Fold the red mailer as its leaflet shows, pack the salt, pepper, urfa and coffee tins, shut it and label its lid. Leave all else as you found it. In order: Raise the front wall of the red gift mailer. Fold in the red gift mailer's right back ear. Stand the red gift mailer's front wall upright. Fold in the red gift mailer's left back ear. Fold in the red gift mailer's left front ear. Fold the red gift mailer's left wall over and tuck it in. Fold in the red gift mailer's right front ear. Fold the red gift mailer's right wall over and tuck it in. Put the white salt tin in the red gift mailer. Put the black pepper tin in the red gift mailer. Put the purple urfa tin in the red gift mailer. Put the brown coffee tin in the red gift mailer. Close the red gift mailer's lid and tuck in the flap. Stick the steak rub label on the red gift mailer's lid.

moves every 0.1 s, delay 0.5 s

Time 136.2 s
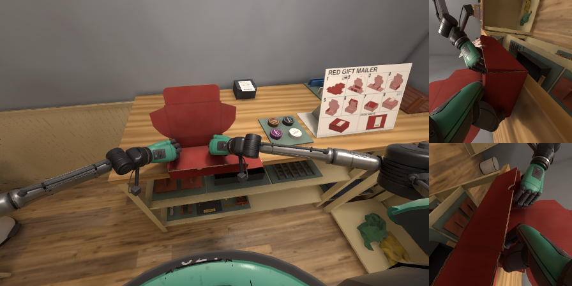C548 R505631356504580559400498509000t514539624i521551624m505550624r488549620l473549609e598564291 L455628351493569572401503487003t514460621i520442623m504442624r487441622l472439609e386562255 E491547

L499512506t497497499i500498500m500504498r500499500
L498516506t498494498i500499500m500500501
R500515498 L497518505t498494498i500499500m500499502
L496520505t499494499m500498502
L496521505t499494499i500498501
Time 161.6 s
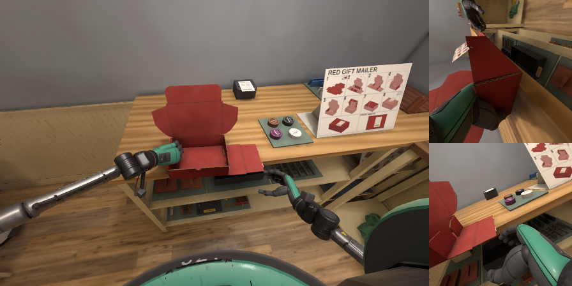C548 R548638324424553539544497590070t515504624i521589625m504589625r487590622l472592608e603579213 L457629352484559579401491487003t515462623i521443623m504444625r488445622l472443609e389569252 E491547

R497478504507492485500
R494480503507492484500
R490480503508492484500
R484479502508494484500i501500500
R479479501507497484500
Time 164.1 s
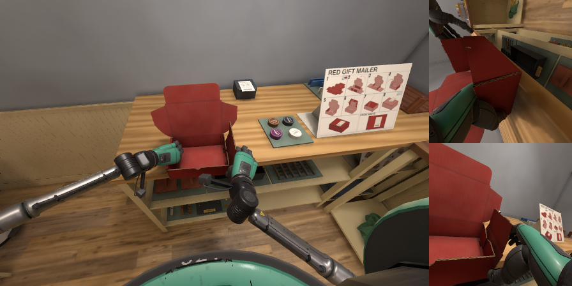C548 R517617331486582555540454579070t515504624i521589625m504589625r487590622l472592608e584599238 L457629352484559579401491488003t515462623i521443623m504444625r488445622l472443609e389569252 E491547

R492500517495488499500
R491499519494484499500i501500500
R491500516494483498500
R491500512495482498500
R491501509495481498500t503503501e521486522
R491502506494481497500t503504501e521484524
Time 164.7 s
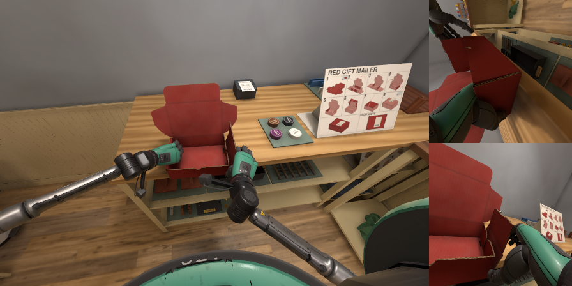C548 R516617332485583554538455581070t515504624i520589625m504589625r487590622l472592608e585598239 L457629352484559579401490488003t515462623i521443623m504444625r488445622l472443609e389569252 E491547

R489503505493481496500
R486504504491484492500t501503500
R483506502490487489500t500504500i507495501m501498500 Lm501510495r500501499
R481507501490491485500t499499499i505496501m501499500 Lt505460477
R480508500491493483500t499498500i507495502 Lr500501499
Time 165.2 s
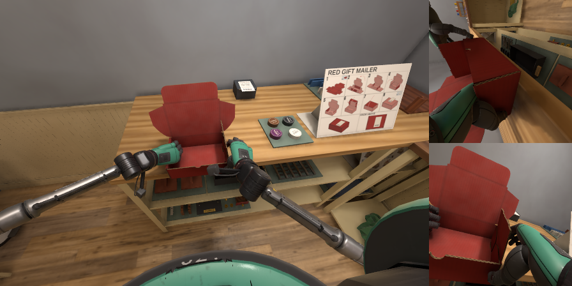C548 R512616338474588540511462592073t514502624i518591625m504589625r487590622l472592608e593594249 L456629352483559579401490486003t515463624i521444623m504445625r488447621l472443609e389569252 E491547

R480507499492496481500i509494502 Lt506459477r500503499
R481509498492497481500i510493502
R481511498492498481500i511492502
R483512498491498481500i512491502e469502525 Lr500499500
R486512499491500481500i512490502
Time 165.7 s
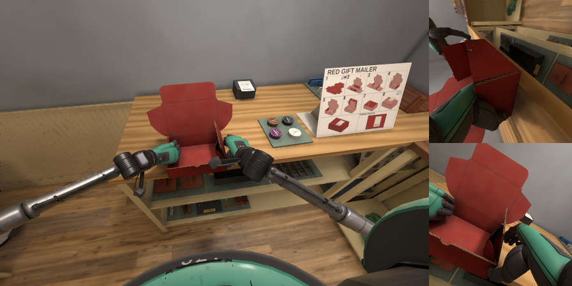C548 R511617340482595525489473596070t516507624i512593624m502590625r487590622l472592608e594589261 L454629352481559578402489485003t515465624i521446622m504448624r488448621l472443609e388570252 E491547

R489513498492499482500t500498500i509491502m505501501r500502500l500501500
R494515494495492487500i509491502 Lr501502499
R503516490497485491500i509490501m503501501l500501500
R508516488497480494500i508488501m502500500
R509515489495479494500i505486501
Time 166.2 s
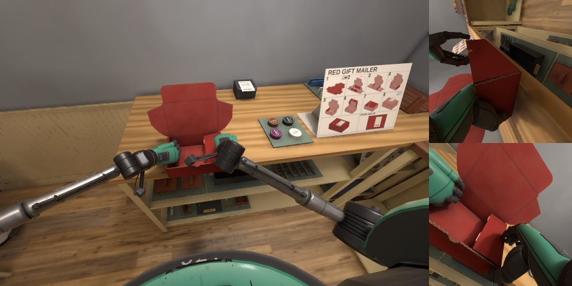C548 R508617340514597518486484598073t515504625i517593625m500590625r487590622l472592608e580592274 L455629353481559578402489485003t515466624i520447622m504448624r488449620l472443609e389570252 E491547

R509515491495480493500i504485501 Lr500502499
R509515492495480492500m501498500
R510515494496480492500i501483501
R510516496496480491500
R510516499496481491500i499482501m500497501
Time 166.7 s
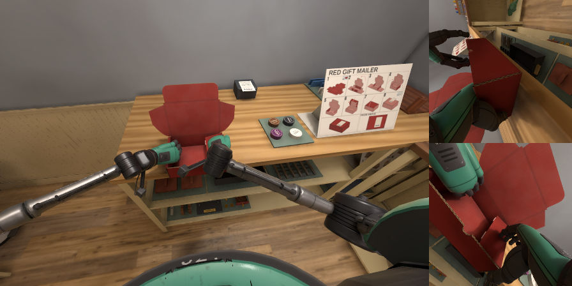C548 R507617338530593523470486595077t515503625i525596625m504593625r487591622l472593608e580591277 L456629353482559579402489485003t515465624i521447622m504447624r488448620l472443609e390570252 E491547

R509516502497481490500t500502500i496488501m500496501r500498500l500497501
R508517507498481490500t500504499i495492500m500494500r500496500l500496501e515484505
R507519511499482490500t500504500i496494500r500495500l500495501e512484507
R506515516501482492500t500505500i499495500m500495500r500495500l500497500e509486507
R504510517502482492500t500505500i499498500m500499500r500496500l499500499
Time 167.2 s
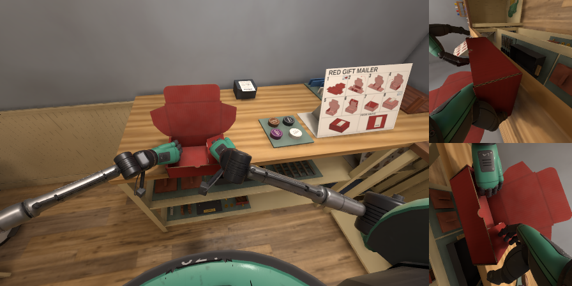C548 R510618336528589535439489578077t515503625i527595625m505594625r487591622l472593608e593585275 L456629352483559579401490487003t515465624i521446622m504447624r488447620l472443609e390569252 E491547

R504509518503482492500t500507500i499497500m500499500r500499500l499502498
R504508519504482493500t500507500i500495500m500498500r500499500l499501498
R503507519505482494500t500506500i500494500m500497500l499499498
R503506519506482494500t500505500i500494500m500496500l500498499
R503506518505481494500t500504499i500494500m500496500r500499500l500497500
